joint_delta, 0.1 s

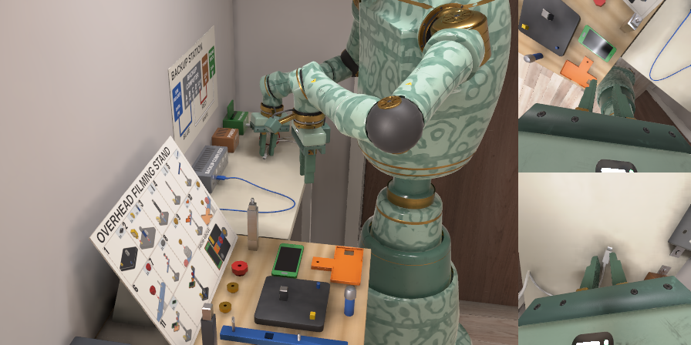R joints -6 37 -12 112 62 -100 -44, 328 -326 20, 12 2 -99, 98 14 12, 19. L joints 78 49 -90 130 106 -106 115, 338 177 207, 0 0 -100, 0 -100 0, 28. Torso joints 383. Base. Camera 656 1329 846, -16 -87 -47, -98 19 -1

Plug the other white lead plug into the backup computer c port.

R500492503493493503491499 L498500500499498501499500 T501 B500500500
